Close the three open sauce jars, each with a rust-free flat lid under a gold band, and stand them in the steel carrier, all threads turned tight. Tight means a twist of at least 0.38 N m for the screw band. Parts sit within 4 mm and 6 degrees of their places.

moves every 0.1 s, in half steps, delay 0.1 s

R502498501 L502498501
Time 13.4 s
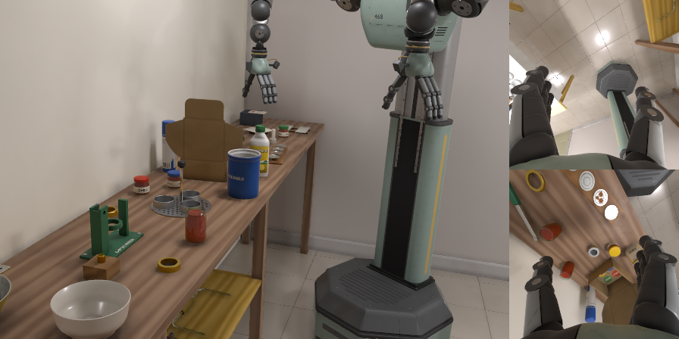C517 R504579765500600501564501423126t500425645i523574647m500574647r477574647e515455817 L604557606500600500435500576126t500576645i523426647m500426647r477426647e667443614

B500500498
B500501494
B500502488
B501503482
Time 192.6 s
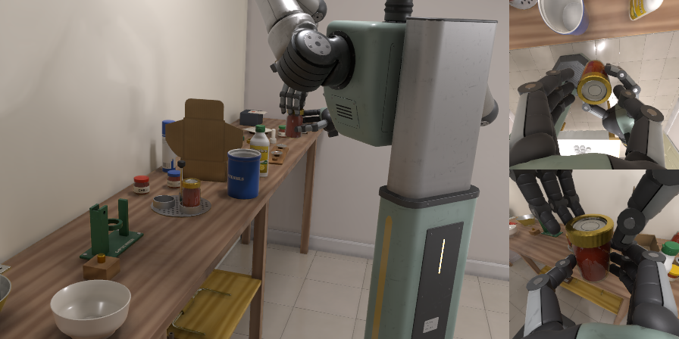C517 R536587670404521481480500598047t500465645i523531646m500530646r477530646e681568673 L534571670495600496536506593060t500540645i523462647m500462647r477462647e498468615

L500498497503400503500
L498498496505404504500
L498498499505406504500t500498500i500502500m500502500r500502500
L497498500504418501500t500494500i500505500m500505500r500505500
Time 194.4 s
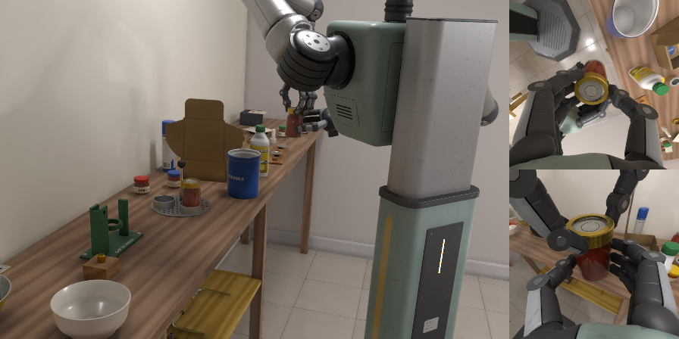C517 R536587670404520481480500598047t500466645i523531646m500531646r477530646e681568673 L534571670498600495431502573046t500528645i523476646m500465647r477473646e491475617

L501498498500552500500
L503498497498576499500
L503498497497596497500e527478496
L503498497497604497500
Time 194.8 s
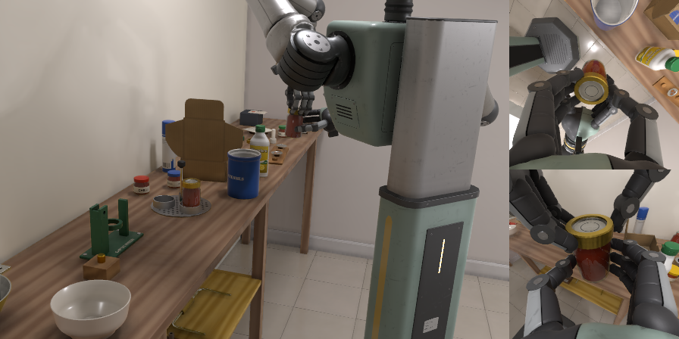C517 R536587670404521481481500598047t500466645i523531646m500530646r477530646e681568673 L534572671496600495470503595046t500528645i523476646m500465647r477473646e493473617

L503498497497604497500
L501498496497604497500
L501498496497604497500e526476490
L501498493497604497500
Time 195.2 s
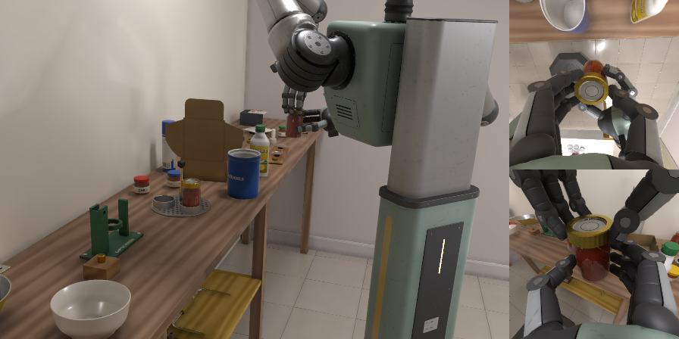C517 R536587670404521481481499598047t500465645i523531646m500530646r477530646e681568673 L535572671495600496547506588046t500528645i523476646m500465647r477473646e498468616

L501498493497600497500
L499498494498586499500
L499498494498568499500
Rt500533489i500483496 L499498494498538499500
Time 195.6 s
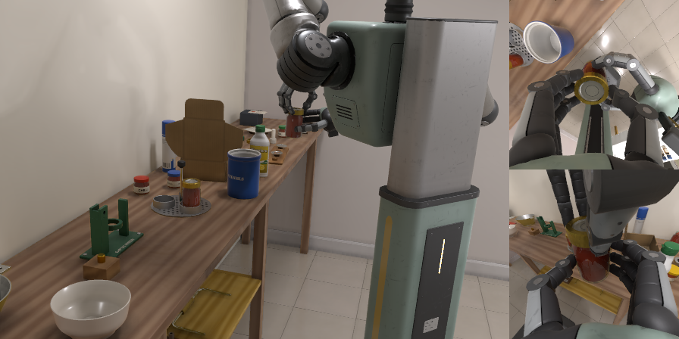C517 R536587670404521482481500598047t500465645i523530646m500530646r477530646e681568673 L535572670493600498592507538046t500528645i523476646m500465647r477474646e503463613

L498498496500514500500
Ri500484497m500484496r500485496
hold
L500496497500504500500
L500498497500510500500
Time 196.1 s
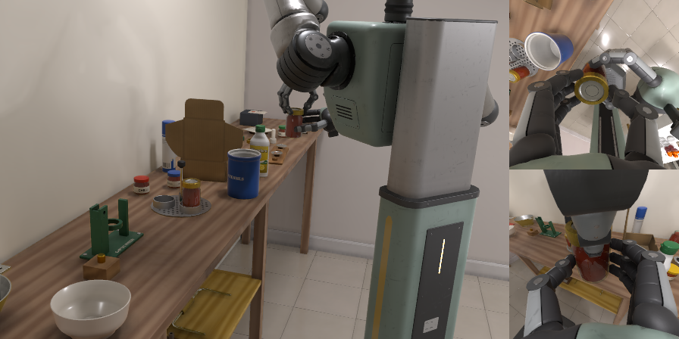C517 R536587670404521483482500598047t500464645i523530646m500529646r477529645e681568673 L535572670493600498596507529046t500528645i523476646m500465647r477474646e504463612

L500498497500514500500
L498498496500516500500
L498496496498516499500
hold
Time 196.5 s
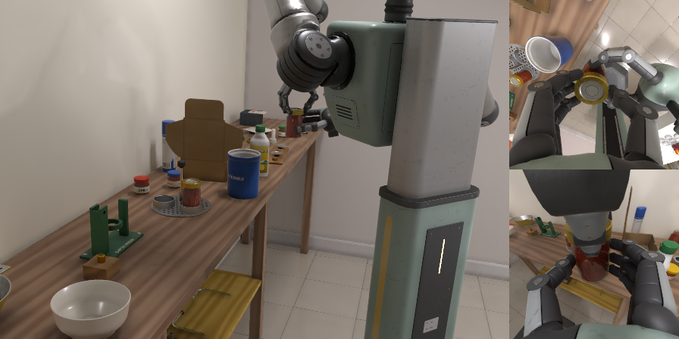C517 R536587670404521483483500599047t500464646i523529646m500529645r477528645e681568672 L535572670493600498597507522046t500528645i523475646m500465647r477474646e504462612

L500498497
hold
hold
Rt500527492i500489498m500489498r500490498 L500498497502500501500
Rt500509499i500496500m500496500r500496500 L500498497502494501500
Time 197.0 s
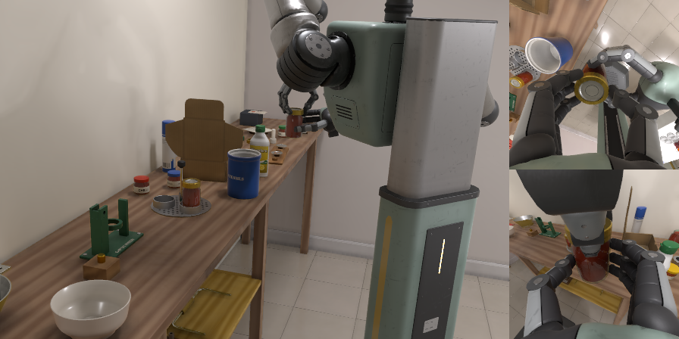C517 R536587670404521483483500598048t500464646i523529646m500529645r477529645e681568672 L535572670494600498597507522046t500528645i523475646m500465647r477474646e504462612

Rt500499500i500500501m500500501r500500501 L500498497500492500500
Ri500501500m500501500r500501500 L500496497500492500500
hold
Rt500500499i500501499m500501499
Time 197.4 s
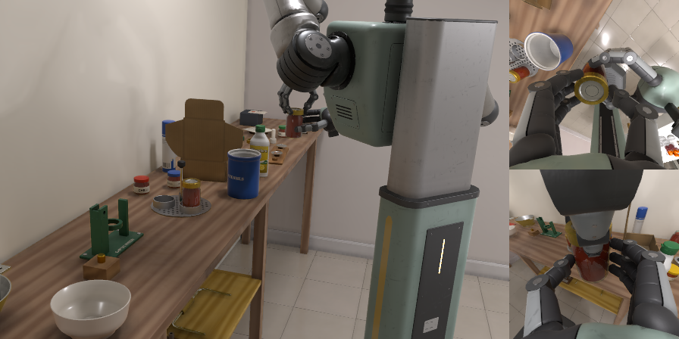C517 R536587670404521482481500598052t500461646i523531646m500531646r477530646e681568673 L535572670494600498596507528046t500528644i523476646m500465647r477473646e504463613

Rt500498500i500503500m500503500r500503500
Rt500494499i500509500m500509500r500509500 L497498497
Rt500491500i500511501m500512501r500513501 L489498494e501496496
Rt500489499i500512500m500513501r500514501 L481496492
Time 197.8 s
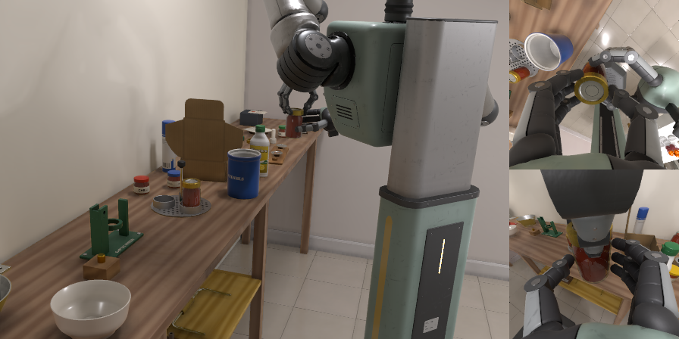C517 R536587670404521481481500598064t500457645i523539646m500538646r477538646e681568673 L534572670493600498596507528046t500528645i523476646m500465647r477473646e504462612

Rt500493500i500509500 L465494489501496498500
Rt500497500 L449496484501488498500
L435498475503468500500t500470488m500522495
L427498469504446501500
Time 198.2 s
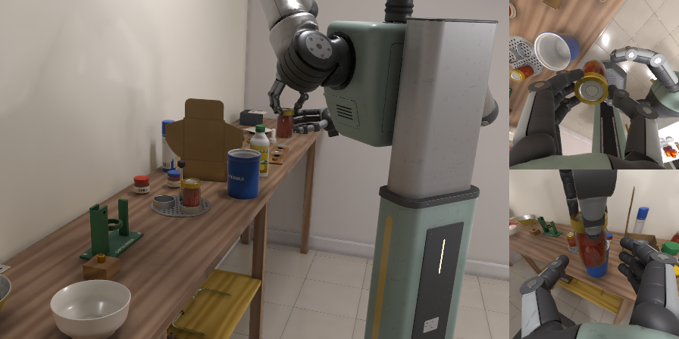C517 R536587670404521481480500598078t500451645i523547646m500547647r477547646e681568673 L524572667494600499592506539046t500528645i523476646m500465647r477473646e496462607

L421498464504422501500
L422498460506406499500e418528461
L420500458506398499500e415534456
L420500458504398498500
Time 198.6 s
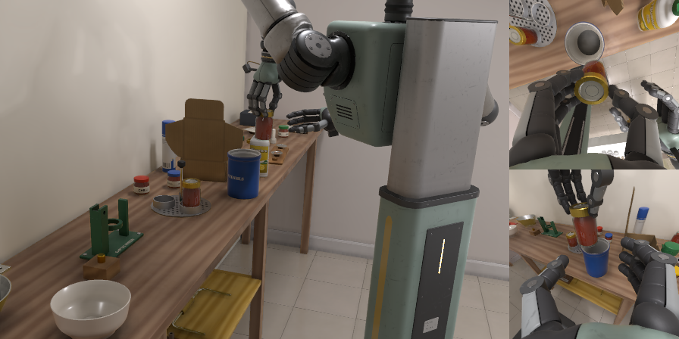C517 R536586670404521481480500598078t500451645i523547646m500547647r477547646e681568673 L509572660496600499556503583046t500528645i523476646m500465647r477473646e483466601

L420498458503396500500e425542449
L420498458503396500500
L419500457503394500500
L420500458503394500500
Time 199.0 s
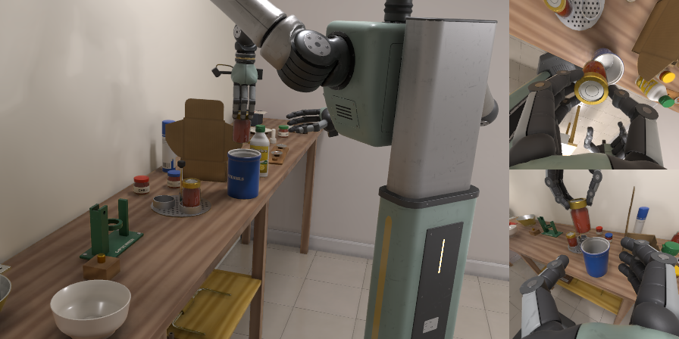C517 R536587670404521481480500598078t500451645i523547646m500547647r477547646e681568673 L491573652498600499479500598046t500528645i523476646m500465647r477473646e466474589

L420500458503394500500
L422502460503398500500e469524446
L434516464501410498500
L449536471500428500500
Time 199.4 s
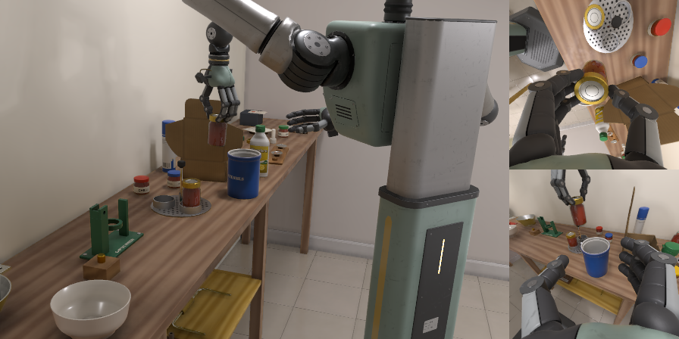C517 R536586670404521481480500598078t500451645i523547646m500547647r477547646e681567673 L472575642500600500412500548046t500528645i523476646m500465647r477473646e455483572

L467566481500454500500
L482588490500476500500
L494596495500490500500
L500592497e484558523
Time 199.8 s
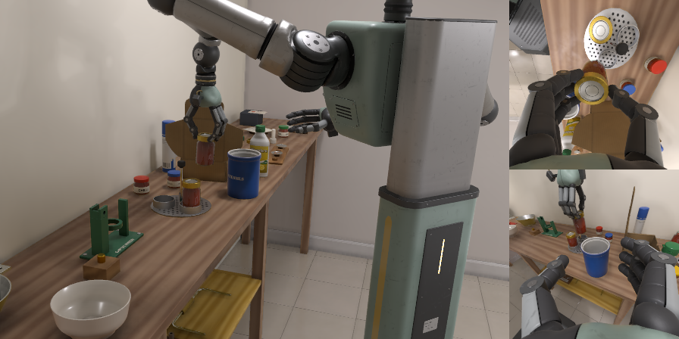C517 R536587670404521481481500598078t500451645i523547646m500547647r477547646e681568673 L466591640500600500403500526046t500528645i523476646m500465647r477473646e451491572

L504568498e488548518
L504540498e491534508
L501514498
hold
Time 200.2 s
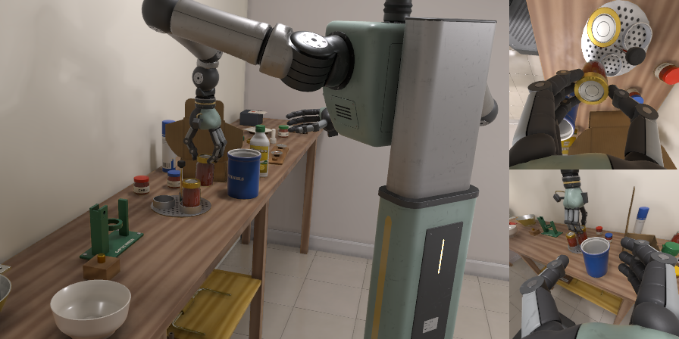C517 R536587670404521481480500598078t500451645i523547646m500547647r477547646e681568673 L466605640500600500403500526046t500528645i523476646m500465647r477473646e448501575

hold
hold
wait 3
L506492499
R503498500
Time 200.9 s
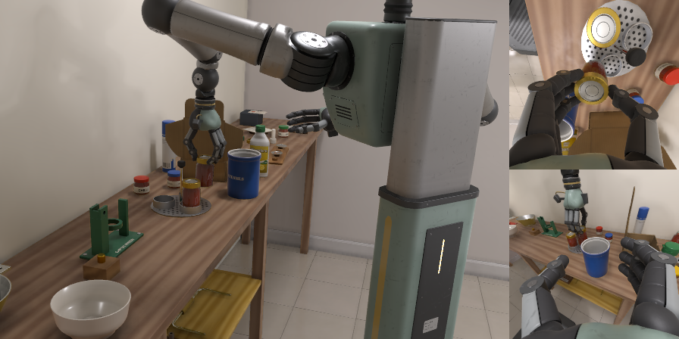C517 R536587670404521481480500598078t500451645i523547646m500547647r477547646e681568673 L466605640500600500403500526046t500528645i523476646m500465647r477473646e448502575

L503494500
hold
hold
L493498499
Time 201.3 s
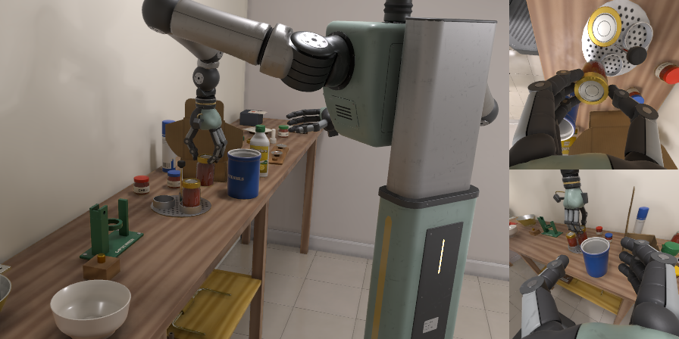C517 R536587670404521481480500598078t500451645i523547646m500547647r477547646e681567673 L467605640500600500403500526046t500528645i523476646m500465647r477473646e448501575

L483498502500500497500
L471500504
L458502507498500496500e496516502
L455508507499500494500e495526503
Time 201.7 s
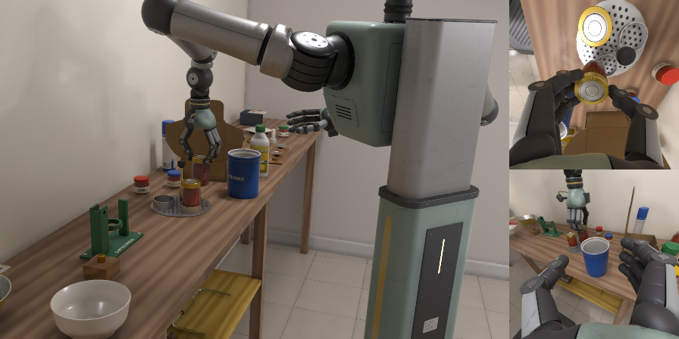C517 R536587670404521481480500598078t500451645i523547646m500547647r477547646e681567673 L462605641502600499403502526046t500528645i523476646m500465647r477473646e448502575

L462516505499500494500e496524507
L475522503
R503498497 L487524503500500500500
L497526500
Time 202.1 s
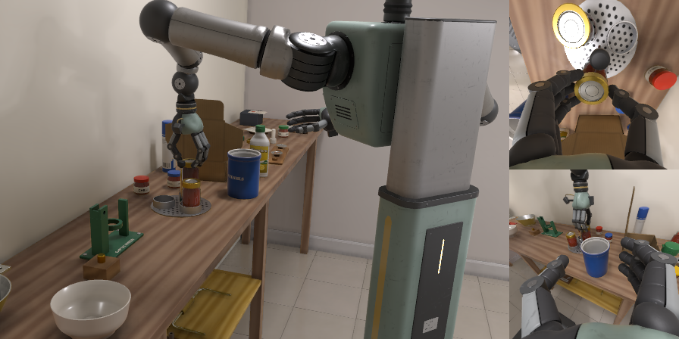C517 R536587670404521481480500598078t500451645i523547646m500547647r477547646e681568673 L454610642505600499404506526046t500528645i523476646m500465647r477473646e447507576

L501524498500500500500
L503524497
L501518498e498522506
L501512498e497520503
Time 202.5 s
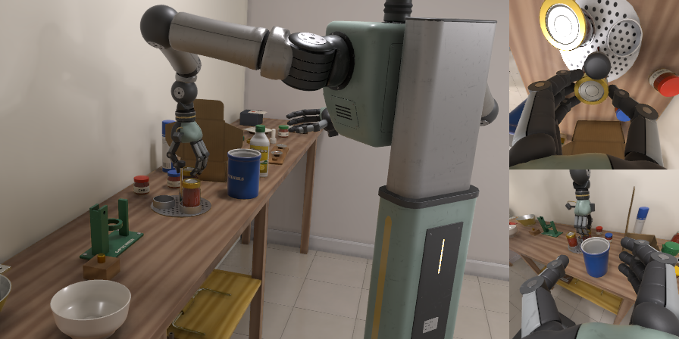C517 R536587670404521481480500598078t500451645i523547646m500547647r477547646e681567673 L454616642505600498404506526046t500528645i523476646m500465647r477473646e446510577

L501506498e499512502
Le500506503
L501498498
hold
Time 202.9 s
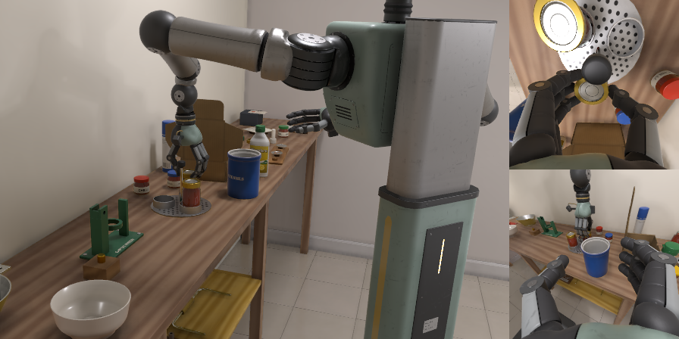C517 R536587670404521481480500598078t500451645i523547646m500547647r477547646e681568673 L454618642505600498404506526046t500528645i523476646m500465647r477473646e446513577

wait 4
L501500498
hold
hold
Lt500473490i500512496m500520495r500515495
Lt500487497i500506499m500509499r500507499
Lt500501500i500500501m500500501r500500501
Li500499500m500499500r500499500
hold
Lt500500499i500499499m500499499r500500499
Lt500501500i500498500m500498500r500499500
Lt500506500i500493500m500495500r500493500
Lt500511500i500485500m500492500r500488500
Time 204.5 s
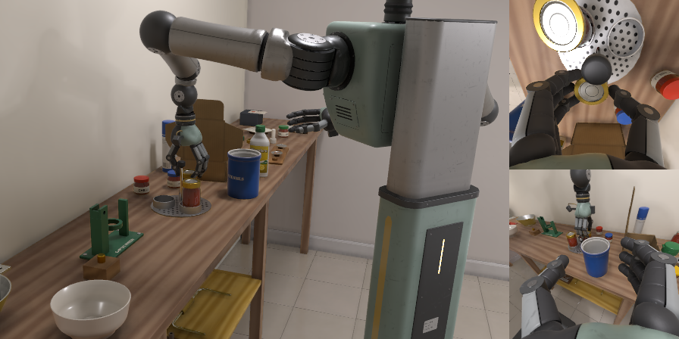C517 R536587670404521481480500598078t500451645i523547646m500547647r477547646e681568673 L454618642505600498404506526051t500531644i523474646m500462647r477471646e446513577

Lt500509500i500487500m500495500
Li500493500m500498500r500495500
Lt500502500i500499500m500501500
Lm500502500r500501500
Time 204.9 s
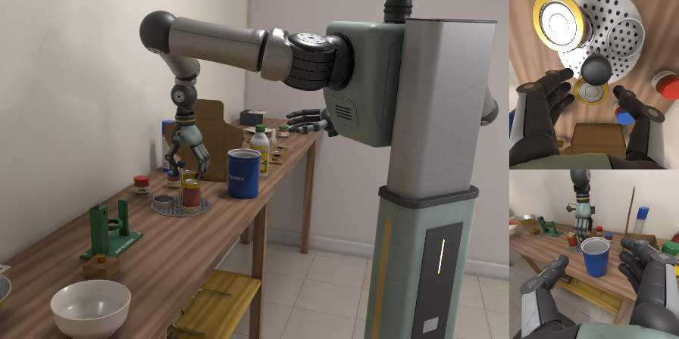C517 R536587670404521481480500598078t500451645i523547646m500547647r477547646e681568673 L454618642505600498404506526065t500540645i523461646m500456647r477461646e446513577

L501488498m500503500
L501474498m500503500
L503448497500498500500m500503500
L504422498500496500500m500503500
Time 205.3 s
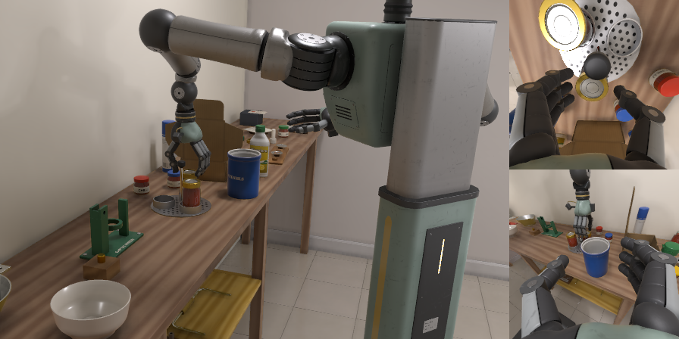C517 R536587670404521481480500598078t500451645i523547646m500547647r477547646e681568673 L454613642505600498403506525063t500540645i523461646m500459647r477461646e446511576

L510404498499490502500
L518396497499480502500e509450489
L529392496500468503500e516432490
L536392493499458504500e522422492
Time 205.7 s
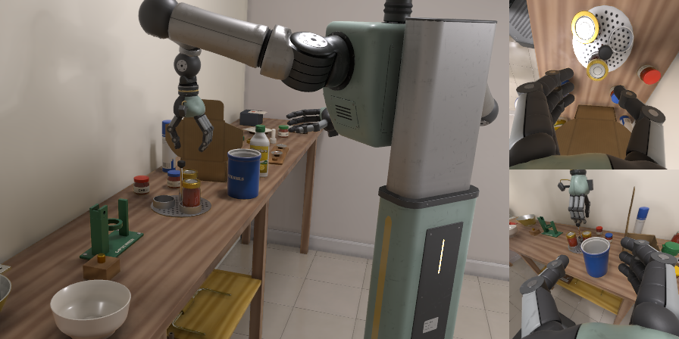C517 R536587670404521481480500598078t500451645i523547646m500547647r477547646e681568673 L456593642505600499401505514061t500540645i523461646m500461647r477461646e447504572

L540394492497452503500e528422494
L542396493499450504500e535418495
L541400494499452504500e538422495
L538408495500458503500e539430493
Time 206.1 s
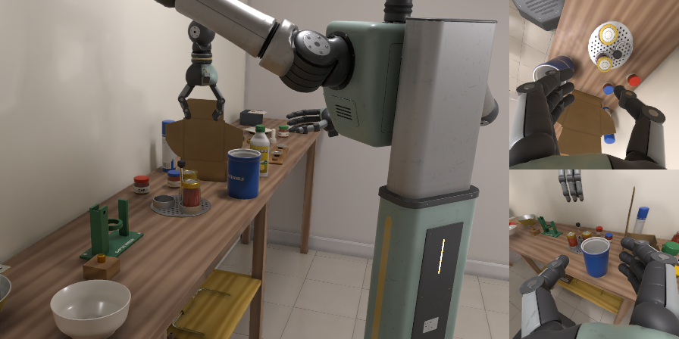C517 R536587670404521481480500598078t500451645i523547646m500547647r477547646e681568673 L465570641501600500402501478061t500540645i523461646m500461647r477461646e452486569

L528430494499468502500e533444494
L519454495500478500500e527458499
L510476498500488500500e517474501
hold
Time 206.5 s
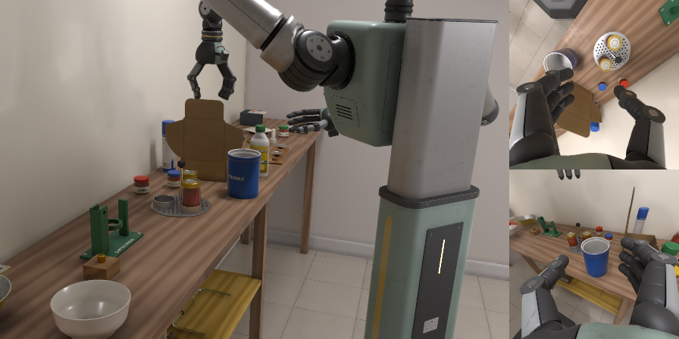C517 R536586670404521481480500598078t500451645i523547646m500547647r477547646e681567673 L471557640500600500409500458061t500540645i523461646m500461647r477461646e460474567

hold
hold
hold
B502498500
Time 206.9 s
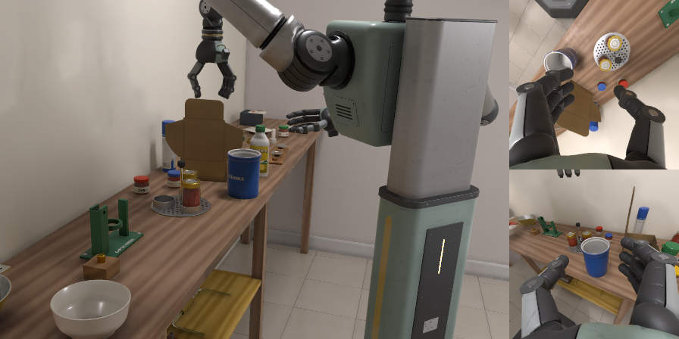C517 R536587670404521481480500598078t500451645i523547646m500547647r477547646e681567673 L471557640500600500410500457061t500540645i523461646m500461647r477461646e461472567

B505495500
B510490500
B516485500
B521479500
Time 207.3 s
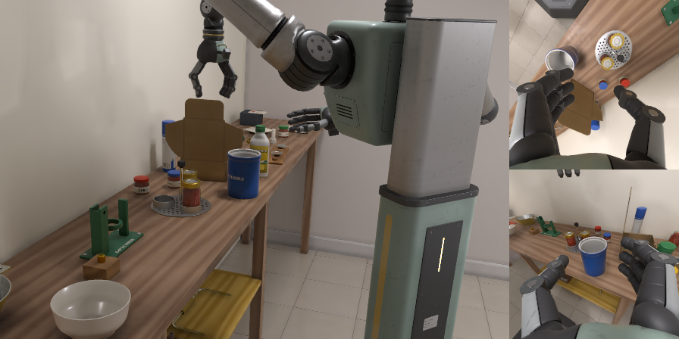C517 R537586673404521481481500598078t500451645i523547646m500547647r477547646e682567676 L471557643500600500410500457061t500540645i523461646m500461647r477461646e461473570

B526475500
B530471500
B534467500
B537464500
